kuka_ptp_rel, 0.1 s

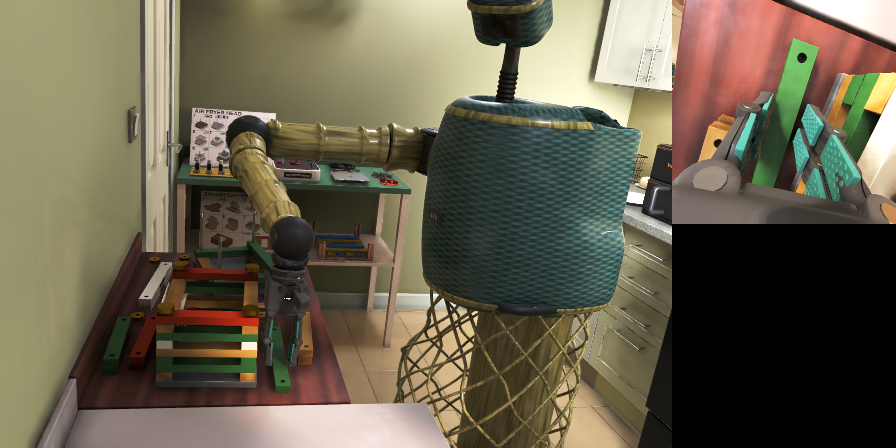R joints 92 16 76 107 82 67 15, 634 172 36, 9 16 -98, 97 -22 6, 36. Torso joints 681. Base. Camera 990 1166 626, -40 -87 -29, -92 39 9

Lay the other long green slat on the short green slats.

PTP_REL {A1 -0.14, A2 -0.04, A3 -0.15, A4 -0.11, A5 -0.15, A6 -0.15, A7 -0.02}
